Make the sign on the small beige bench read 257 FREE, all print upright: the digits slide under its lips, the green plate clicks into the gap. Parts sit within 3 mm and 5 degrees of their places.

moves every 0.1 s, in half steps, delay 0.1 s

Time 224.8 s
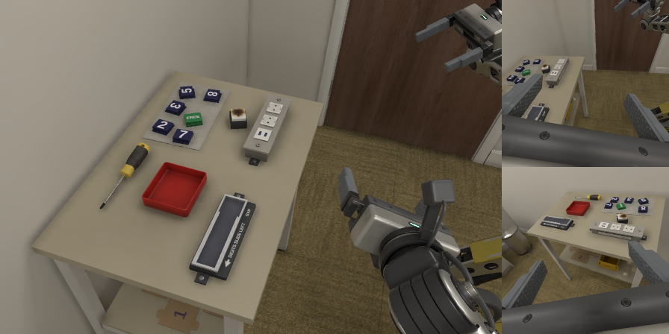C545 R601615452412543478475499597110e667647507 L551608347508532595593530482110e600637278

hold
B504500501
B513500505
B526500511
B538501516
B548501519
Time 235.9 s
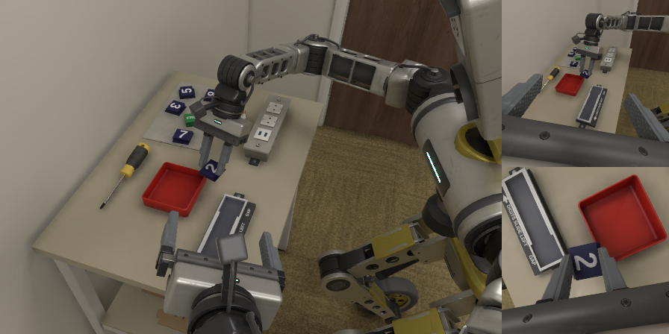C545 R485667407478589461412499548035e542638481 L495608329491532594595530499110e555636270

R550522435500472500500
R535528452500484500500
R519532474
R508526490
R502516498
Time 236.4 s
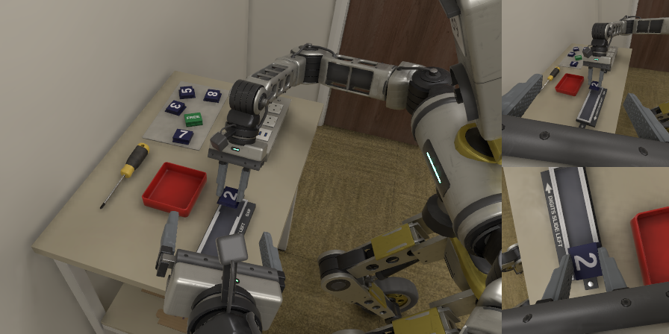C545 R496673393486589458405499530035e539641477 L495608329491532594595530499110e555636270

R500510500
R498506502
hold
hold
R500500500
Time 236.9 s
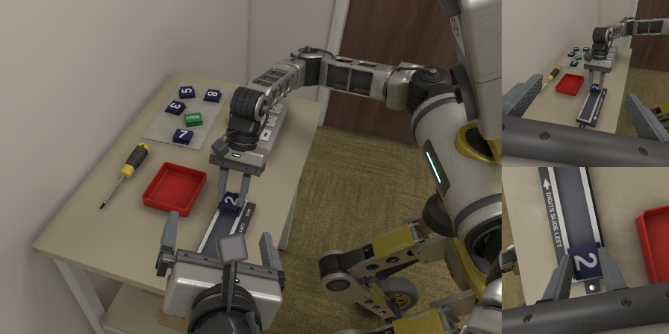C545 R496676393486589458405499530035e540643477 L495608329491532594595530499110e555636270

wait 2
R504502499
hold
R502504500
R502506500
R502508500
R500508500
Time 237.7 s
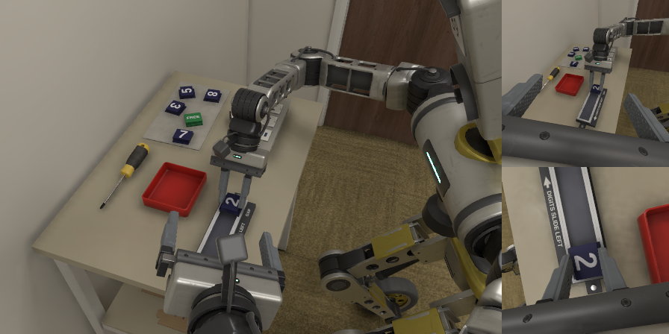C545 R496677393486589458405499530035e540643477 L495608329491532594595530499110e555636270

R500508500
R500508500
R500506500
R500504500
hold
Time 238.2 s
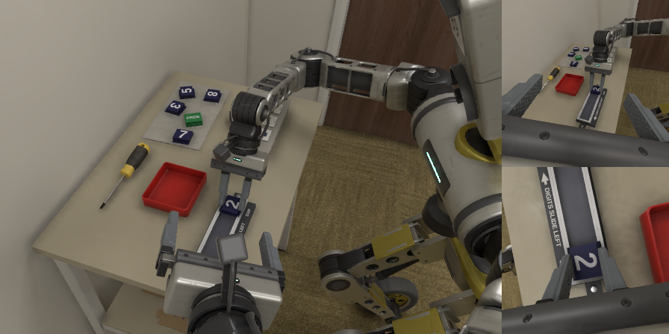C545 R496679393486589458405499530035e540644477 L495608329491532594595530499110e555636270

hold
R496502489
R493502475
R487502458
R482502442
R478502435
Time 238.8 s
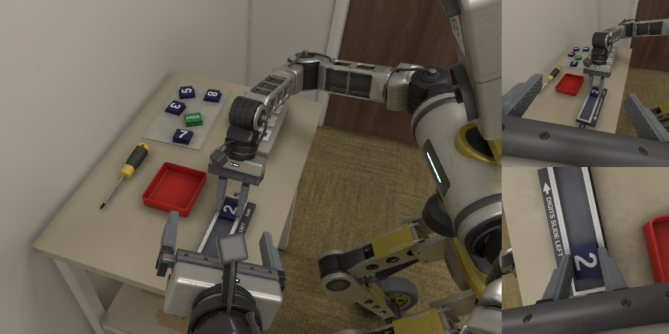C545 R495679388486589458405499530035e538644473 L495608329491532594595530499110e555636270

R478502433
R480502433
R480502435
R479502439
R483502446
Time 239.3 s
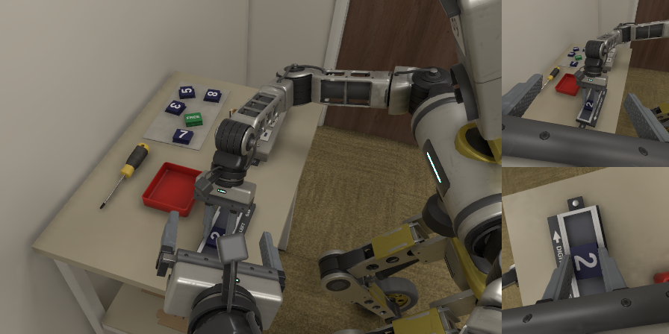C545 R489679370486589458405499530035e531643456 L495608329491532594595530499110e555636270

R488502460
R493502475
hold
R497502496498500500512
R498500498
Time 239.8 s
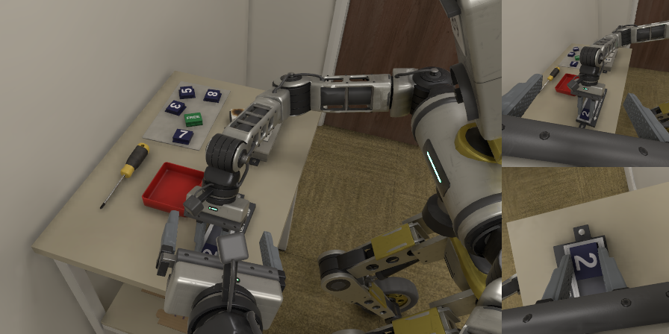C545 R486679361486590458405499530035e528642446 L495608329491532594595531499110e555636270

hold
R500500502
hold
hold
R499484504
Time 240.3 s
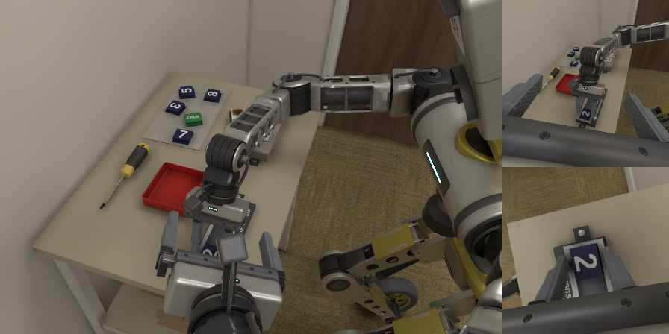C545 R486679361486589457405499530047e529643447 L495608329491532594595530499110e555636270

R497470513500502500500
R492458538500508500500
R486454568500514500503
R480464590500518500500
R478480603500520500500
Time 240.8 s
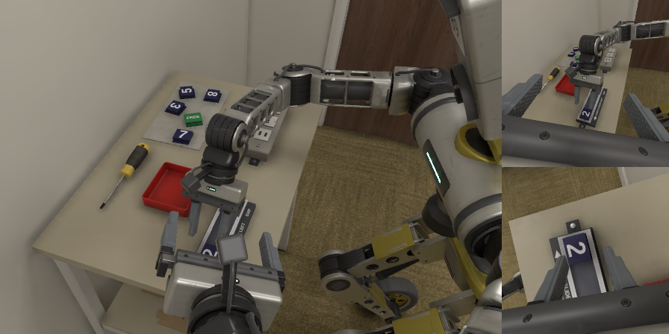C545 R484671369483589458407499536050e529639453 L495608329491532594595530499110e555636270

R479492604500522500500
R479498606500524498500
R477500607502526498500
R477500607502528500503
R477502607500528500500
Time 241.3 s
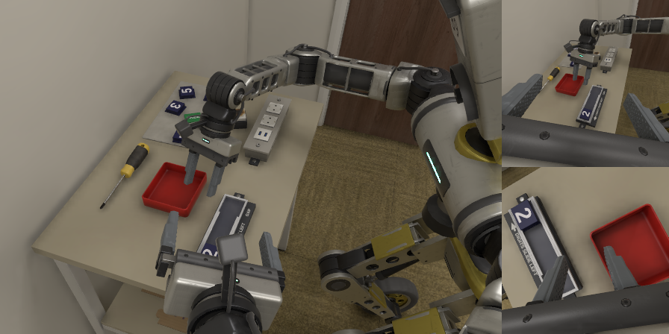C545 R478668398475589463417500555050e536638472 L495608329491532594595530499110e555636270

R477502607500528500500e538492555
R477500607500528500500
R477500607500530500500
R478502609500530500500
R478500609502530500503
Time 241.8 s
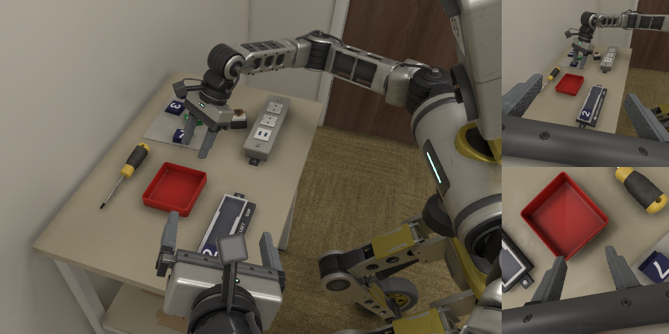C545 R472668428465589471435500576053e547637487 L495608329491532594595530499110e555636270

R477498607502528500500
R477500607500528500500
R477500607500528500500
R478500609500526500500
R480500608500524500500
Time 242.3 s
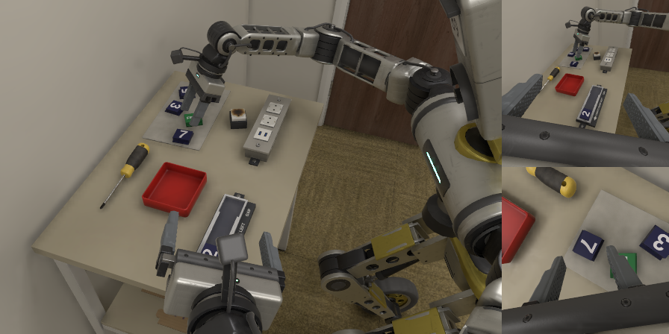C545 R466668458459589481458500591056e554636494 L495608329491532594595530499110e555636270

R480500608502524500500
R479502606502522502500
R479506604500518502500
R481514598500512500500
R485522583500506500500
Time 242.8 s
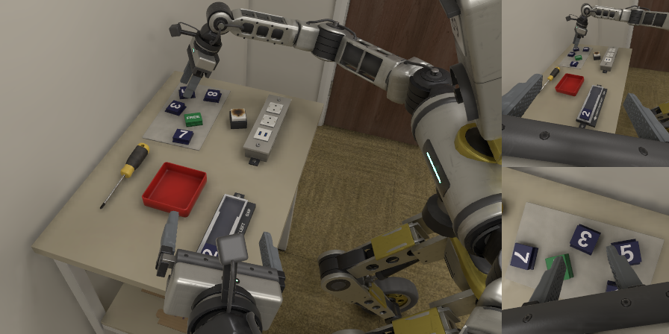C545 R460669487456589490478500597056e555635495 L495608329491532594595530499110e555636270

R488524551
R493522526
R498514509
hold
hold
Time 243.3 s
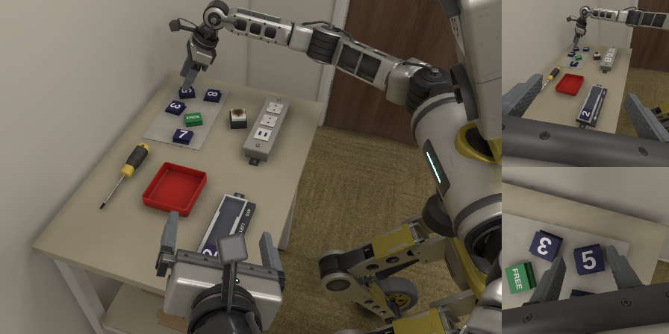C545 R458674500456589491480500598056e552636492 L495608329491532594595530499110e555636270

hold
R500510500
R500522500
R500528500
R500530502502500500500
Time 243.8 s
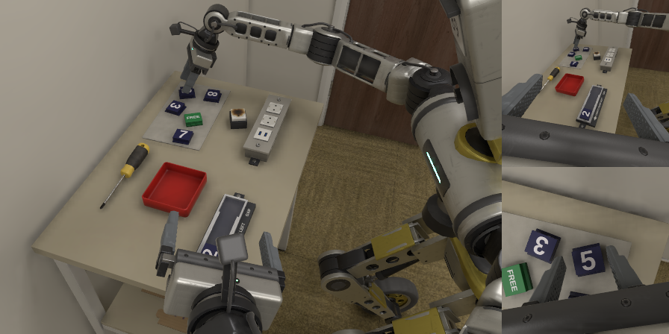C545 R458677500456589491480500598056e553637493 L495608329491532594595530499110e555636270

R500524500
R500516500
hold
hold
R500500500500500500475
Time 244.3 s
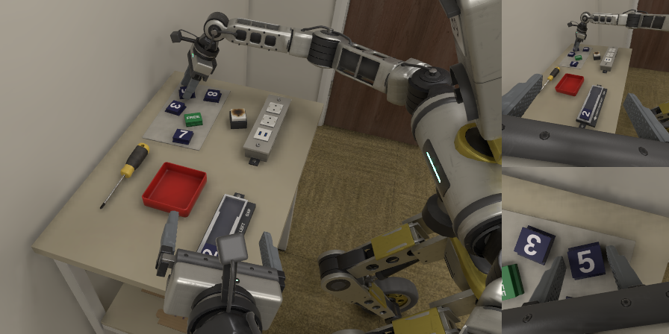C545 R458682501456589492480499598056e553639493 L495608329491532594595530499110e555636270

hold
hold
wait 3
R502486498
R502468491
R509446474500504500500
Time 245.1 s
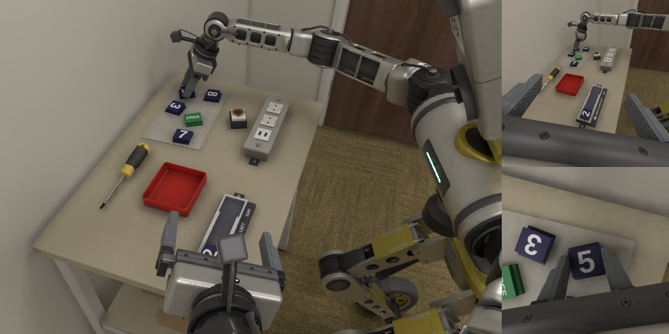C545 R458681500456589492480499598043e553638493 L495608329491532594595530499110e555636270

R517436452500508500500
R526446429500510500500
R531466412500512500500
R533484403498514498500
R535494401498514498500
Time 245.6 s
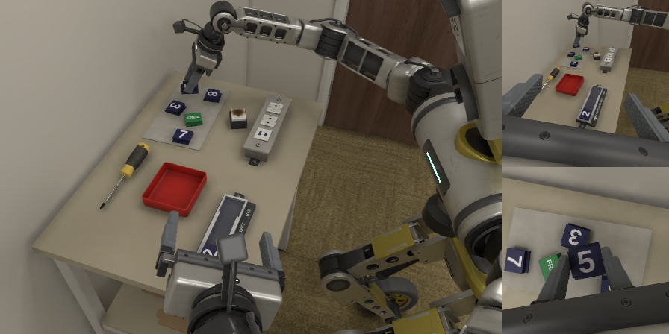C545 R463667485455589496488498599043e558635497 L495608329491532594595530499110e555636270

R535500401500514500500e500498500
R535500401500516500500e491492494
R535498401498516500500e481498486
R535500401498516500500e473502479
R535502401500518498500
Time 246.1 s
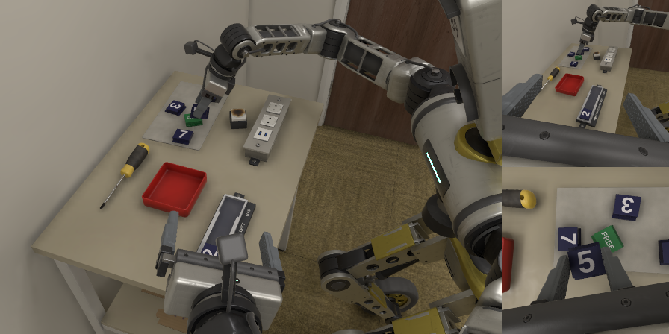C545 R473666458455589502502499600043e556634496 L495608329491532594595530499110e555637270

R535500401500518498500
R535500401500516500500
R535500403500516500500
R535500403500516500500
R535500401500514500500
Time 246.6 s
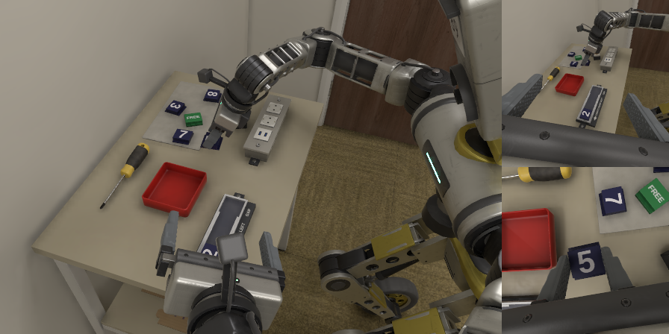C545 R483667431456589509518499598043e545635485 L495608329491532594595530499110e555637270

R535502401500512500500e455496430
R535506401500512500500e459476429
R535516403500508498500e463462428
R531522412500506498500e469478431
R522528440e482500451
